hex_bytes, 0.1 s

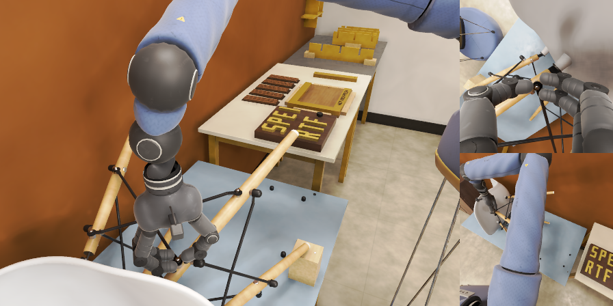R -95 516 469, 5 100 1, -96 5 -26, 9, tips 0 -16 158, 15 14 160, -15 15 161. Base. Camera 889, 0 51 86, 100 0 0

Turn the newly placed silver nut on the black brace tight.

8067F88017DE7F25C7F1B800800800800800800800800800800800800
